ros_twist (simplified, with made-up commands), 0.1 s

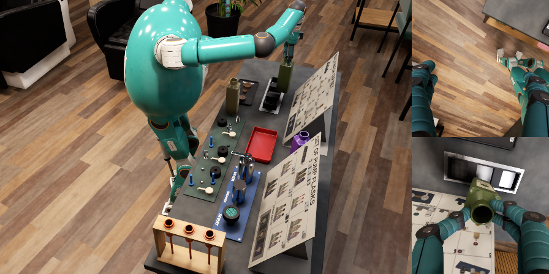R 527 8 1031, 1 2 -100, 9 100 2, 25, tips 0 -21 145, 12 21 146, -12 22 146. L 268 429 1085, 0 -1 -100, 0 -100 1, 126, tips 0 75 145, 12 -74 147, -12 -74 147. Base. Camera 115 -1405 1866, 2 73 -69, 100 -2 0

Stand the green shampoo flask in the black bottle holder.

right_twist: {linear: {x: 0.000, y: 0.000, z: 0.000}, angular: {x: 0.00, y: 0.00, z: 0.00}}
right_gripper: {position: 0.011}
right_thumb: {thumb_x: 0.000, thumb_y: 0.000, thumb_z: 0.000}
right_index: {index_x: 0.000, index_y: 0.000, index_z: 0.000}
right_middle: {middle_x: 0.000, middle_y: 0.000, middle_z: 0.000}
left_twist: {linear: {x: 0.000, y: 0.000, z: 0.000}, angular: {x: 0.00, y: 0.00, z: 0.00}}
left_gripper: {position: 0.126}
left_thumb: {thumb_x: 0.000, thumb_y: 0.000, thumb_z: 0.000}
left_index: {index_x: 0.000, index_y: 0.000, index_z: 0.000}
left_middle: {middle_x: 0.000, middle_y: 0.000, middle_z: 0.000}
cmd_vel: {linear: {x: 0.030, y: 0.073}, angular: {z: 0.36}}
